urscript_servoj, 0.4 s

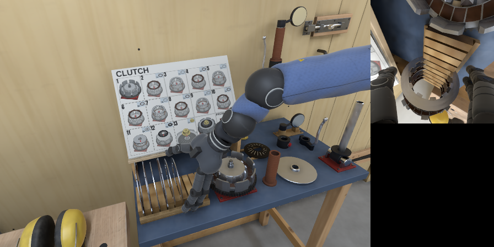R joints 97 29 -103 101 -45 -9 -24, 876 83 83, 39 47 -80, -91 4 -42, 152, tips 0 -95 175, 15 91 178, -15 88 179. Torso joints 602. Base. Camera 438 233 535, 80 -33 -50, -41 -91 -6
servoj([1.7010, 0.5003, -1.7908, 1.7655, -0.7887, -0.1639, -0.4104])
rq_move(0)
set_thumb([0.000, -0.095, 0.175])
set_index([0.015, 0.091, 0.178])
set_middle([-0.015, 0.088, 0.179])
set_torso([0.602])
set_base([0.000, 0.000, 0.0000])

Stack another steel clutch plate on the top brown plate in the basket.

servoj([1.7007, 0.5007, -1.7909, 1.7670, -0.7875, -0.1665, -0.4108])
rq_move(44)
set_thumb([0.000, -0.068, 0.185])
set_middle([-0.015, 0.067, 0.185])
